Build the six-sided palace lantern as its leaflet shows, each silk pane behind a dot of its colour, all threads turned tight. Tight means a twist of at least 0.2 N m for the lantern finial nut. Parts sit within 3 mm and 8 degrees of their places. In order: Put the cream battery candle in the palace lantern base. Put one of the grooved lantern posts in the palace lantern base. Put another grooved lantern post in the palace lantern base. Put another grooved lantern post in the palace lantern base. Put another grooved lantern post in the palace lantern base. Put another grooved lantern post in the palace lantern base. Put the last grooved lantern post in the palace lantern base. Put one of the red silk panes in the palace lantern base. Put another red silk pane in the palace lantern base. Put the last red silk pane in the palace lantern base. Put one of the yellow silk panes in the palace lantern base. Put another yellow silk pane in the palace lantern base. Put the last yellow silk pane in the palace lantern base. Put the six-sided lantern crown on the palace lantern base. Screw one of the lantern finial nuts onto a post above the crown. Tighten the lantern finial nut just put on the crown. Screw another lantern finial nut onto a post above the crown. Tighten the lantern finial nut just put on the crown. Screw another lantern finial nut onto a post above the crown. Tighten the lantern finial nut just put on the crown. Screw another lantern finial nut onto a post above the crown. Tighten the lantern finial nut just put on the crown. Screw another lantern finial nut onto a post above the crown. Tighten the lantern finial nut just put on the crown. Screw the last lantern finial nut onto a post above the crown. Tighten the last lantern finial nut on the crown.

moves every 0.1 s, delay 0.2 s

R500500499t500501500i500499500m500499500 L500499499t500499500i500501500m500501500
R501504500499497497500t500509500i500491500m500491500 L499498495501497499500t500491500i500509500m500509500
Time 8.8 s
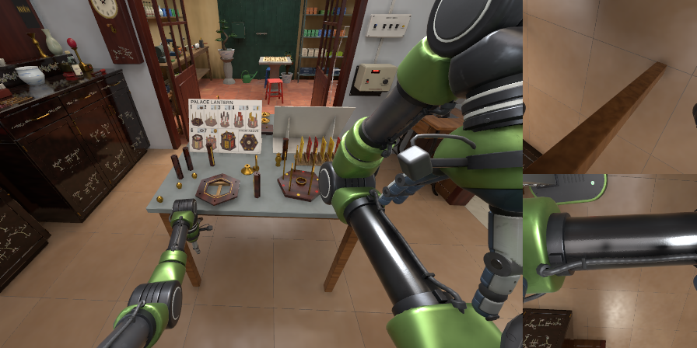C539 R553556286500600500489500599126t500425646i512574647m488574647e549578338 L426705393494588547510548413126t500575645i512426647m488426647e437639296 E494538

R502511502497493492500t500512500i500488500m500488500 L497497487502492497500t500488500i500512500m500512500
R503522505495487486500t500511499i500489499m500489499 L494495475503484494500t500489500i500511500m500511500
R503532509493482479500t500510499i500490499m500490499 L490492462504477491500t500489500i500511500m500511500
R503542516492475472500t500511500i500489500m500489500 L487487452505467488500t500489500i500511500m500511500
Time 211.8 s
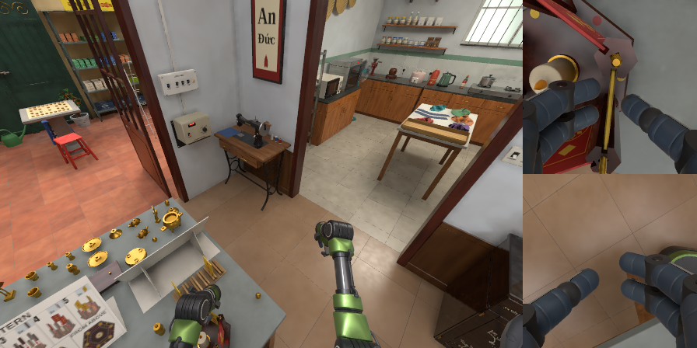C538 R569704376513599504534499406016t500483645i512516647m488516647e557660272 L452722321486599502545505589016t500517646i512484646m488485646e443663218 E494538

L492460524501504500500
L487472542501506500500
L482486556501508500500
L479499563501509499500
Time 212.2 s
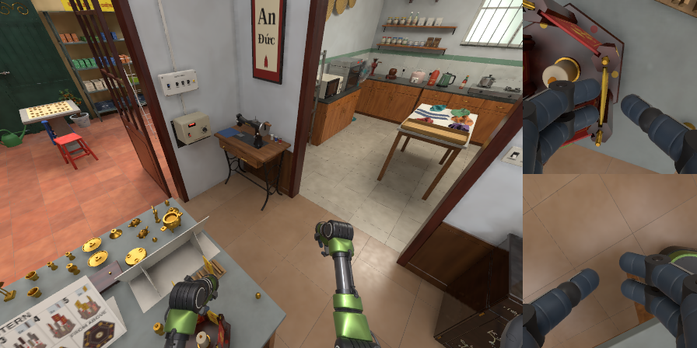C538 R569704376513599504534499406016t500483645i512516647m488516647e557660272 L450708326486599503547504588016t500517646i512484646m488484646e443664222 E494538

L477505566502510499500
L477507565502510499500
L476507564502510499500
L477509562502510499500
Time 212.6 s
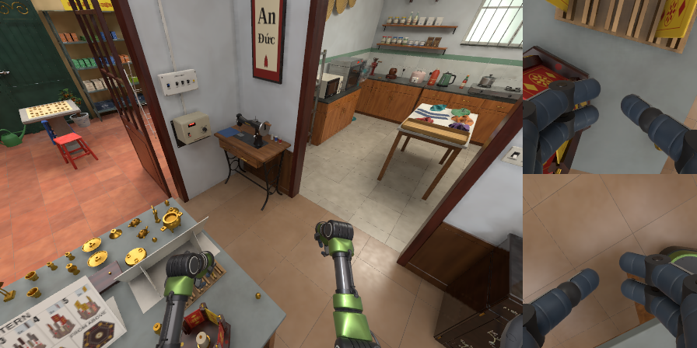C539 R569705376513599504534499406016t500483645i512516647m488516647e557660271 L443708348488599505557503582016t500517646i512484646m488484646e444664241 E494538

L478511558502510499500
L483514546502508500500
L489518528
L495517512502502500500
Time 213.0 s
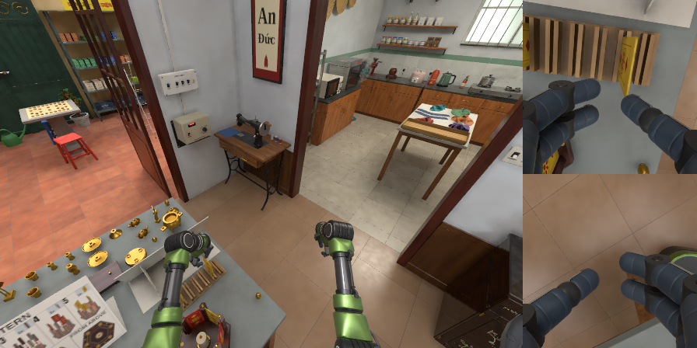C539 R569704375513599504534499406016t500483645i512516647m488516647e557660271 L435712371490599508567501574016t500517646i512484646m488484646e440657267 E494538

hold
hold
L501500498
hold
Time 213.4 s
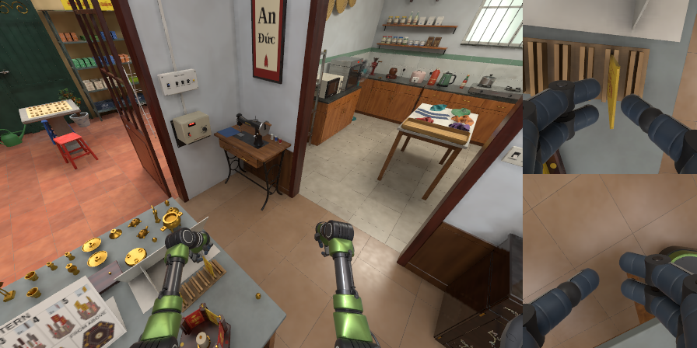C539 R569704375513599504534499406016t500483645i512516647m488516647e557660271 L433717374490599510569500573016t500517646i512484646m488484646e439656270 E494538

hold
L500500499
L500501499
L503506500
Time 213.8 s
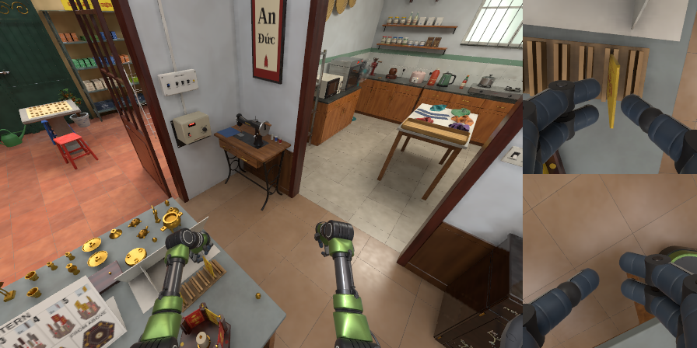C539 R569704375513599504534499406016t500483645i512516647m488516647e557660271 L433717375490599510569500573016t500517646i512484646m488484646e439656270 E494538

L507513501499500500500
L507520501
L504523500
L501523500
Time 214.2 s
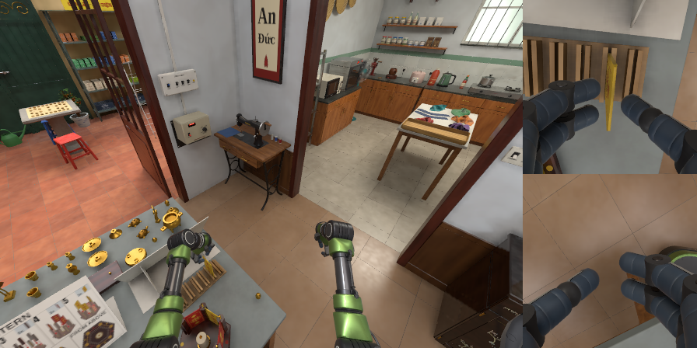C539 R569704375513599504534499406016t500483645i512516647m488516647e557660271 L435720375490599509569500573016t500517646i512484646m488484646e439656271 E494538

L500520499
L500513498
L500506498
hold
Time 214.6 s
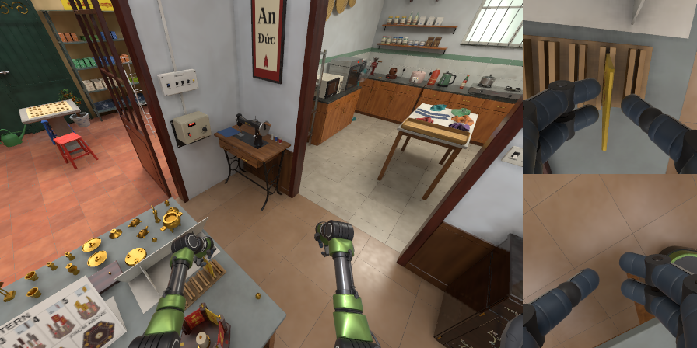C539 R569704375513599504534499406016t500483645i512516647m488516647e557660271 L435728375490599509569501573016t500517646i512484646m488484646e439655273 E494538

hold
hold
Lt500494500i500504501m500504501
hold
Lt500494499i500505500m500505500
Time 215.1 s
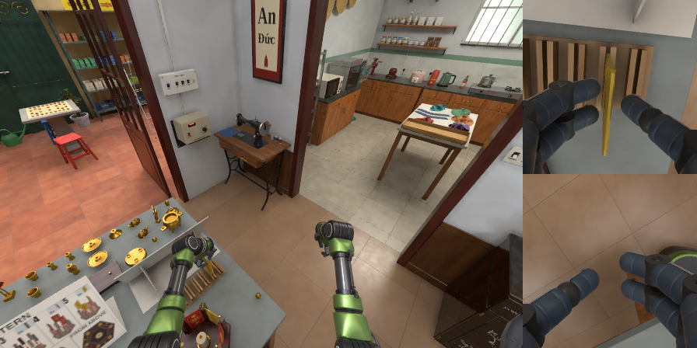C539 R569704375513599504534499406016t500483645i512516647m488516647e557660271 L435729375490599509569500573014t500516646i512485646m488485646e439655273 E494538

Lt500494500i500506500m500506500
Lt500494500i500506500m500506500
Lt500495500i500506500m500506500
Lt500497498i500503498m500503498
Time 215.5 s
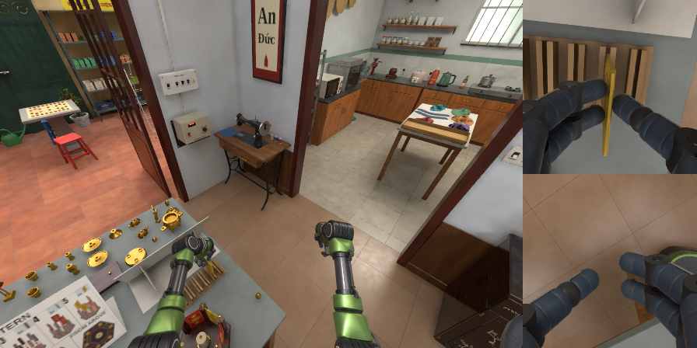C539 R569704375513599504534499406016t500483645i512516647m488516647e557660271 L435729375490599509569500573002t500509646i512491647m488491647e439655273 E494538

Lt500491495i500507496m500507496
Lt500485492i500511494m500511494
Lt500484491i500512494m500512494
Lt500485492
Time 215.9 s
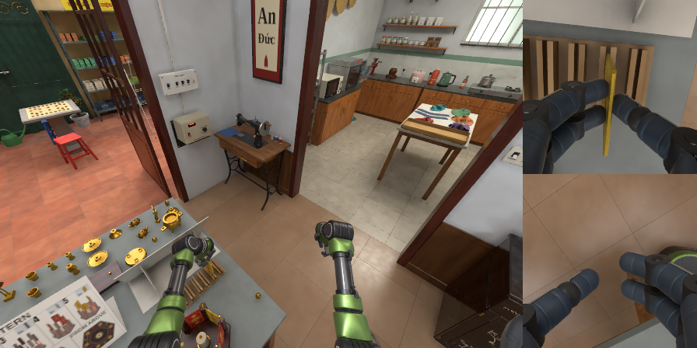C539 R569704375513599504534499406016t500483645i512516647m488516647e557660271 L435729375490599509569501573000t500508645i512492646m488492647e439655273 E494538

Lm500512495
L500493499
L500483499
L500469499
L500455499
L500444499
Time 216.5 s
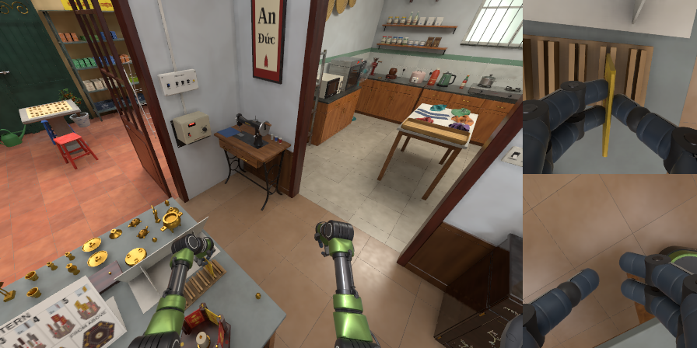C539 R569704375513599504534499406016t500483645i512516647m488516647e557660271 L435726375490599509569500573000t500508645i512492646m488492646e439655272 E494538

L500436499
L500432498
L500429499
L500426499
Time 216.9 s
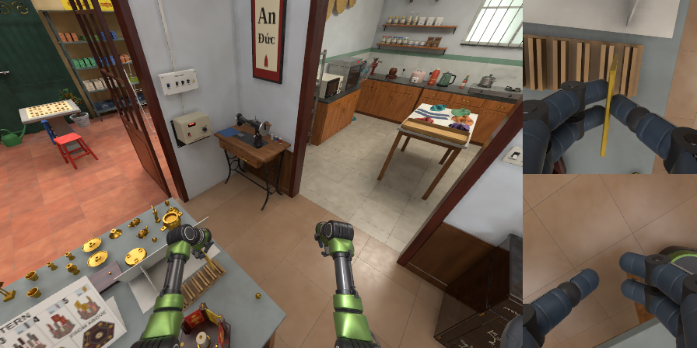C539 R569704375513599504534499406016t500483645i512516647m488516647e557660271 L435709375490599509569500573000t500507644i512492646m488492647e439656271 E494538

L500424499
L500425499
L501426499
L501436499
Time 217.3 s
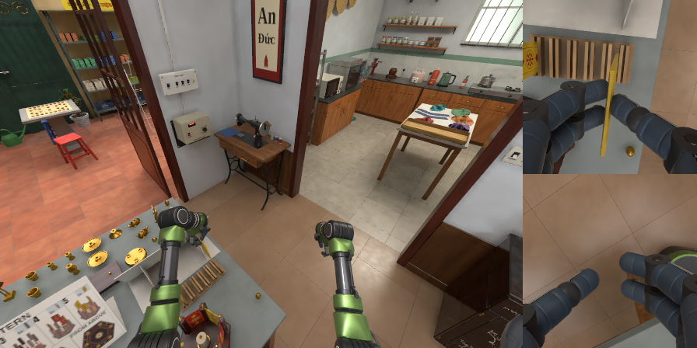C539 R569704375513599504534499406016t500483645i512516647m488516647e557660271 L435684375490599509569500573000t500507644i512492646m488492647e439654275 E494538

L500450498
L500468498
L500483498t500486494i500512495m500513494
hold
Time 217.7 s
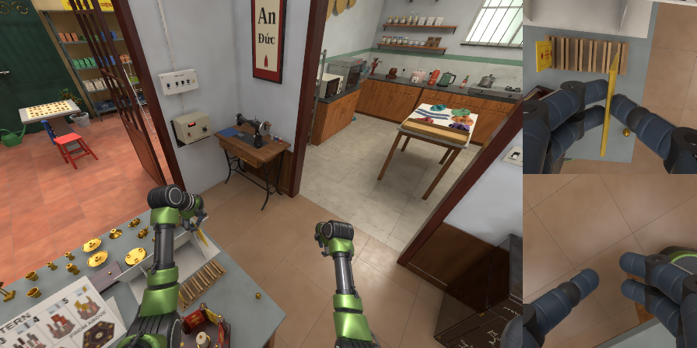C539 R569704375513599504534499406016t500483645i512516647m488516647e557660271 L436662375490599509568500573000t500507644i512492646m488492647e438650282 E494538

hold
hold
hold
B500500501
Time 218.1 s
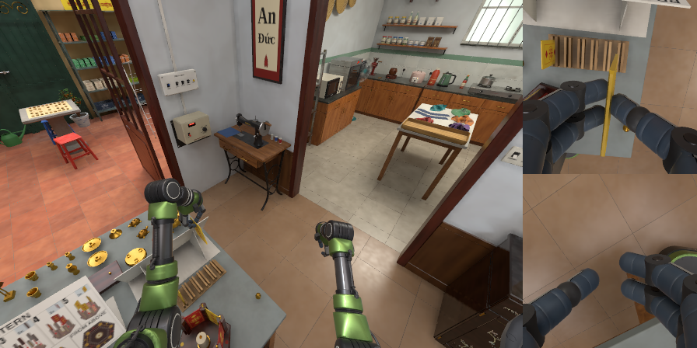C539 R569704375513599504534499406016t500483645i512516647m488516647e557660271 L436658375490599509568500573000t500507645i512492646m488492647e438648284 E494538

B499500506
L499499499 B497500514
B496500522
B495500529
B493499536
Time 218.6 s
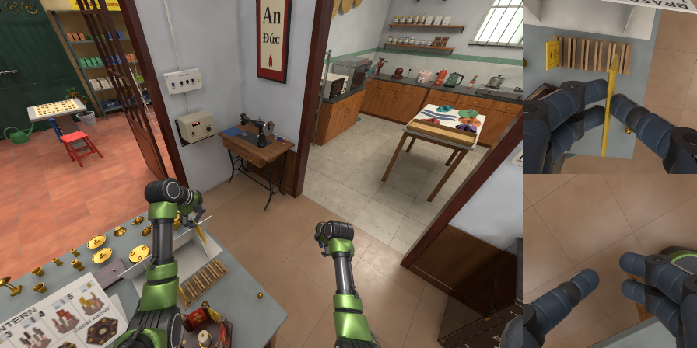C539 R569705375513599504534499406016t500483645i512516647m488516647e557660270 L436658375490599509568501573000t500507645i512492646m488492647e438648284 E494538

B492499543
B491499549
B490499555
B489499561
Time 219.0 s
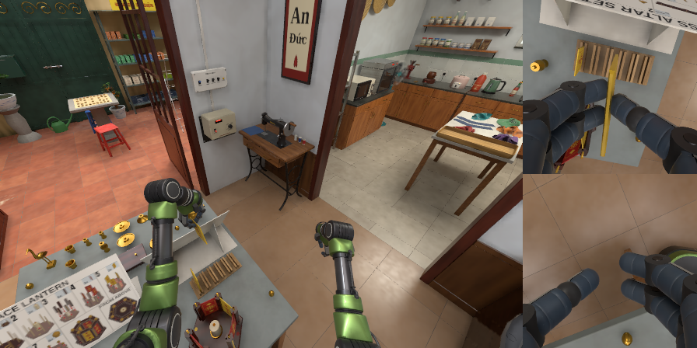C539 R569704375513599504534499406016t500483645i512516647m488516647e558660270 L436657375490599509568500573000t500507645i512492646m488492647e439648286 E494538

B488499567
B487498571
B486498575
B485498579
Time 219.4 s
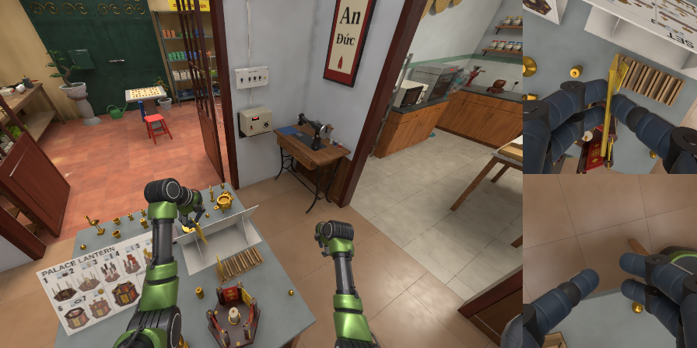C539 R569704375513599504534499406016t500483645i512516647m488516647e557660271 L436658375490599509568500573000t500507645i512492647m488492647e438648284 E494538

B485498582
B485498583
B485498584
B484498585
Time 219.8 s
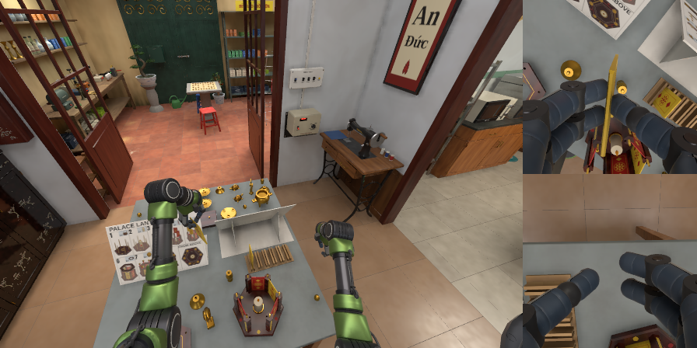C539 R569704375513599504534499406016t500483645i512516647m488516647e559661270 L436657375490599509568500573000t500507645i512492647m488492647e440648287 E494538

B484498586
B485498586
B485498584
B485498582
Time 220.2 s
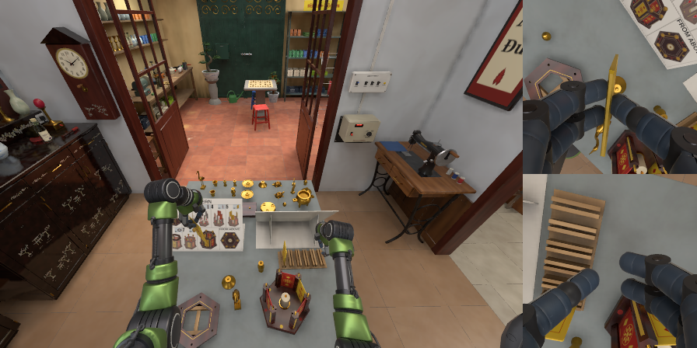C539 R569704375513599504534499406016t500483645i512516647m488516647e557660271 L436658375490599509568500573000t500507645i512492647m488492647e438648284 E494538

L501499499500500501500 B485498579
B486498576
B487499572
B488499568
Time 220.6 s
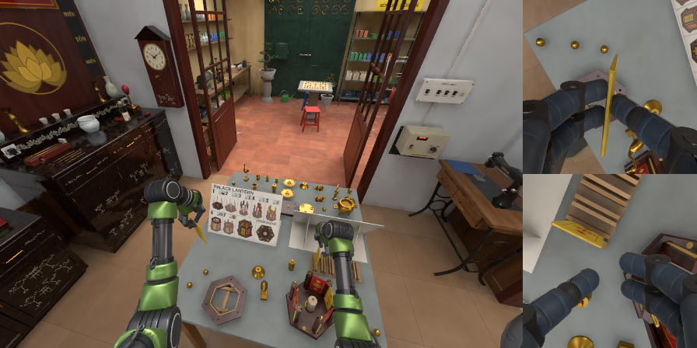C539 R569704375513599504534499406016t500483645i512516647m488516647e559660270 L436658375490599509568501573000t500507645i512492647m488492647e440648287 E494538

B488499563
B489499557
B491499551
B492499545
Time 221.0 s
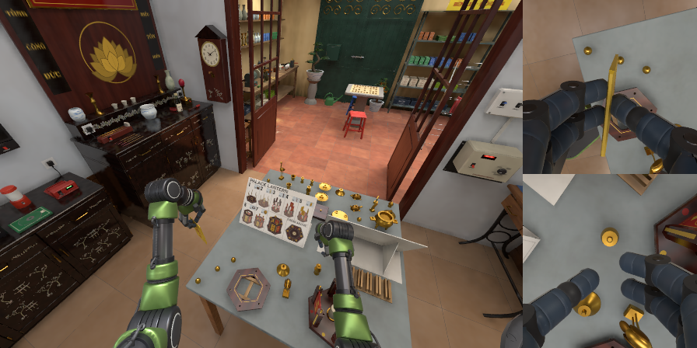C539 R569704375513599504534499406016t500483645i512516647m488516647e558660270 L436658375489599509569501573000t500507645i512492647m488492647e440648286 E494538

B493499538
B494499531
B496499524
B497500516
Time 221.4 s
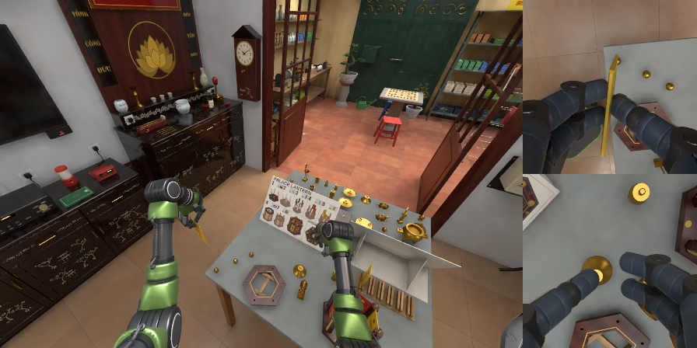C539 R569704375513599504534499406016t500483645i512516647m488516647e558660271 L436657375489599509568501573000t500507645i512492647m488492647e439648286 E494538

B498500509
hold
hold
hold
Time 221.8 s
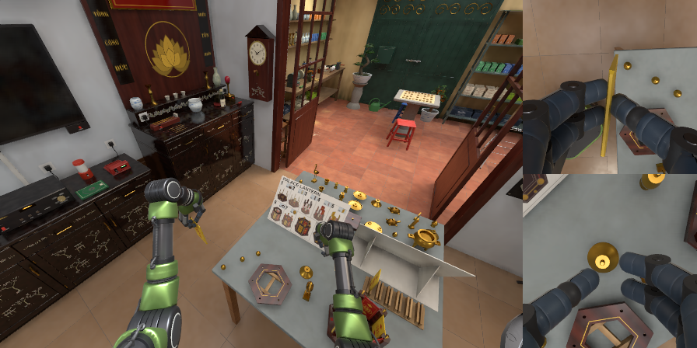C539 R569704375513599504534499406016t500483645i512516647m488516647e557660271 L436657375489599509568501573000t500507645i512492647m488492647e438648285 E494538

R511501496500497500500
R523502493499494500500
R540504488499489501500
R553505486499485501500
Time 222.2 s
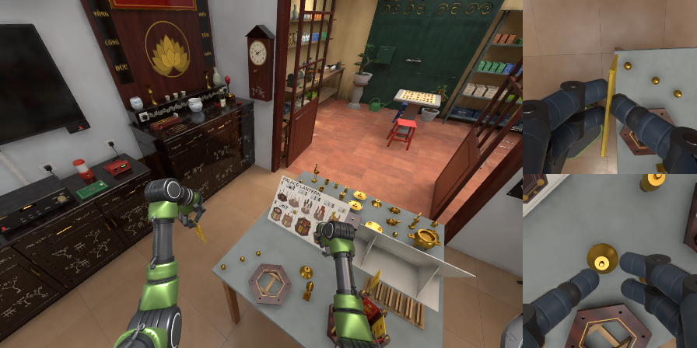C539 R571705375513599504535499406016t500483645i512516647m488516647e557660271 L436657375489599509568501573000t500507645i512492647m488492647e438648284 E494538

R562507483499483501500
R567507482499481501500
R568507482500481501500
R568507482500480500500
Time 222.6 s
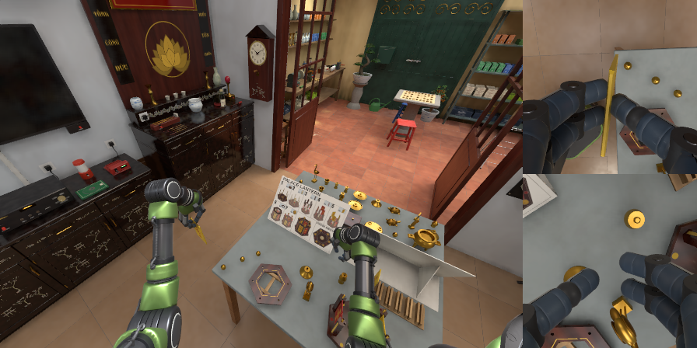C539 R589707370512599505551498414016t500483645i512516647m488516647e562660271 L436657375489599509568501573000t500507645i512492647m488492647e438648284 E494538

R567507481501480500500
R567507480501480500500
R564508481502481500500 Lt500487494i500513494m500514493
R556511483502483500500
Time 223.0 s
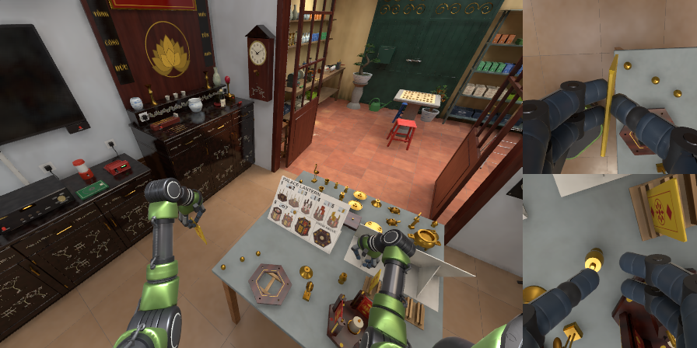C539 R616710363509599508572499431016t500483645i512516647m488516647e575657275 L436657375489599509568501573000t500507645i512492647m488492647e438648284 E494538

R539515488502489499500
R520518492501494499500
R506514496
hold
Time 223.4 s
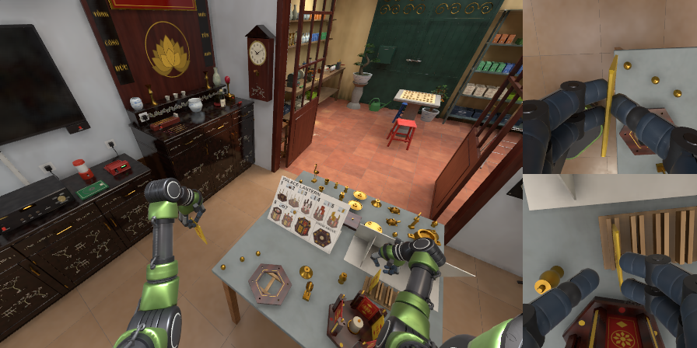C539 R630715359507599512582501443016t500483645i512516647m488516647e583653278 L435657375489599509568501573000t500507645i512492646m488492646e437648284 E494538

R499501499
hold
hold
hold
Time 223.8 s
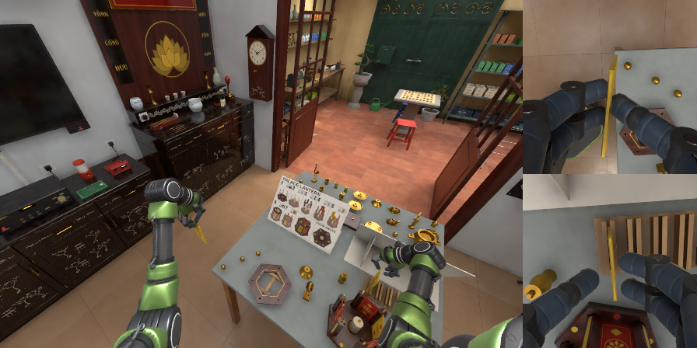C539 R632718359508599512583500444016t500483645i512516647m488516647e584653278 L435657375489599509568501573000t500507645i512492646m488492646e438648284 E494538

hold
R498498499
hold
hold
R498499499
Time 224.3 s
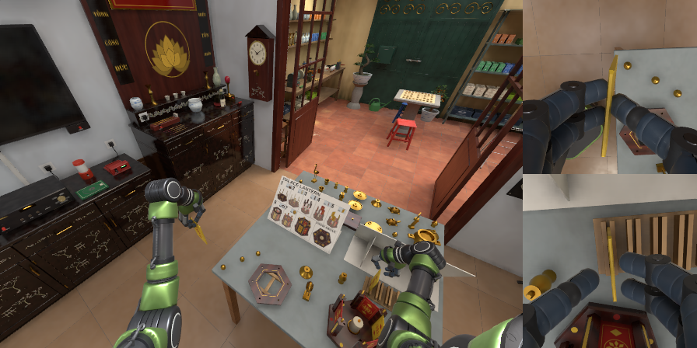C539 R631717359508599512582500443016t500483645i512516647m488516647e584653278 L436657375489599509568501573000t500507645i512492646m488492646e438648284 E494538

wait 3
R500506498501500502500
R501514497501501503500
R501520497
R501522498501500501500
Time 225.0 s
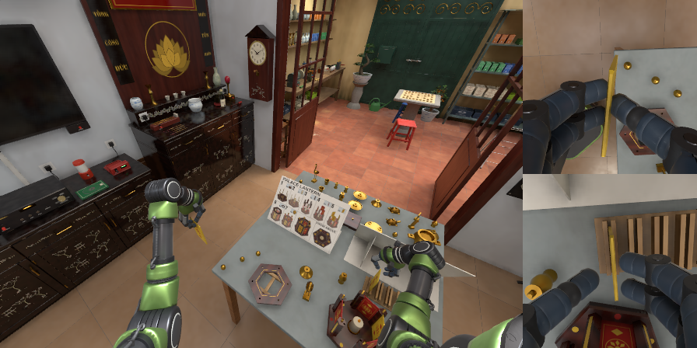C539 R631719359507599512582501443016t500483645i512516647m488516647e585652278 L436657375489599509568501573000t500507645i512492646m488492646e438648284 E494538

R500520499
R499517499501500500500
R499510499
hold
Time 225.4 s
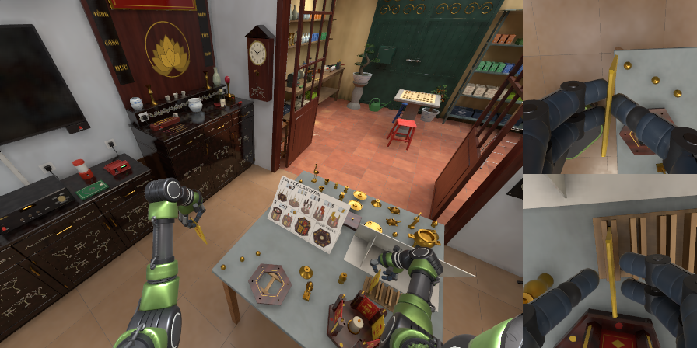C539 R632727359505599513582503443016t500483645i512516647m488516647e586651280 L435657375489599509568501573000t500507645i512492646m488492646e438648284 E494538

hold
hold
Rt500504500i500496500m500496500
Rt500505500i500495500m500495500
Rt500505500i500495500m500495500
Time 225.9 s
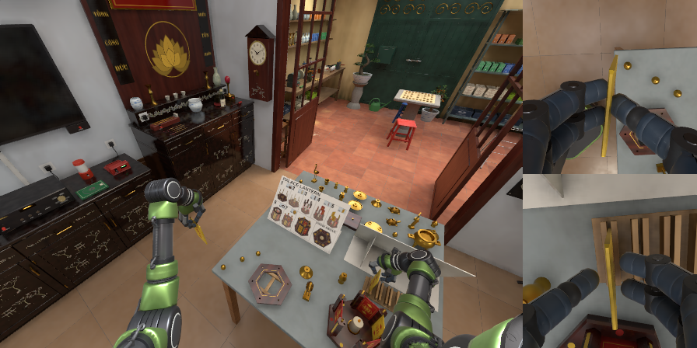C539 R632729359505599513582504443016t500483645i512516647m488515647e587651280 L436657375489599509568501573000t500507645i512492646m488492646e438648284 E494538

Rt500505500i500495500m500495500
Rt500505500i500495500m500495500
Rt500505500i500495500m500495500
Rt500501500i500497500m500499500
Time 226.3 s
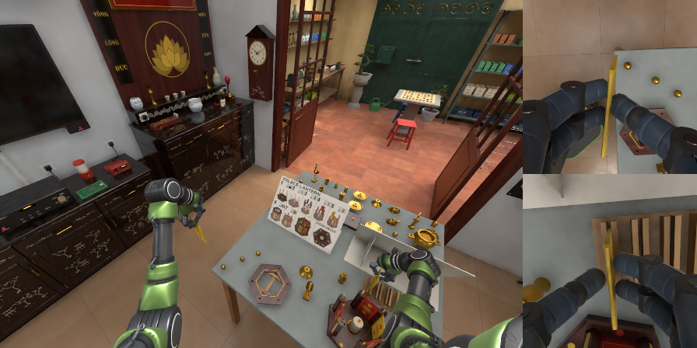C539 R632729359505599513582504443005t500489646i512511647m488510647e586651280 L436657375489599509568501573000t500507645i512492646m488492646e438648284 E494538

Rt500506497i500495498m500495498
Rt500512493i500491495m500491495
Rt500516491i500488494m500487494
Rt500515492m500488494
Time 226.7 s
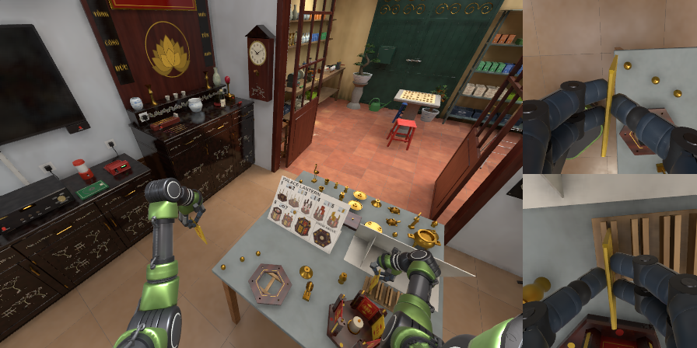C539 R632729359505599513582504443000t500491645i512508647m488508647e587651280 L436657375489599509568501573000t500507645i512492646m488492646e438648284 E494538

hold
hold
R499488499
R499476499
R499460499
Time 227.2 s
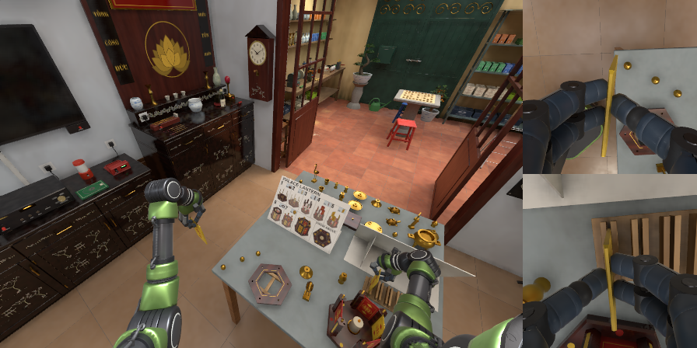C539 R632728359505599513582504443000t500492645i512508646m488507646e586651280 L435657375489599509568501573000t500507645i512492646m488492646e438648284 E494538

R499448498
R498438498500501500500
R495434496500503500500
R483435492500509500500
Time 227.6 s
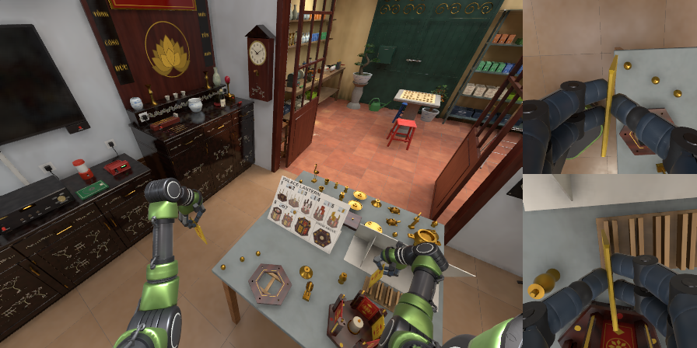C539 R632712359505599514582504443000t500492644i512508646m488508646e584653277 L435657375489599509568501573000t500507645i512492646m488492646e438648284 E494538

R470439486500517500500
R454448478501526499500
R443456472501533498500
R437463467500536498500
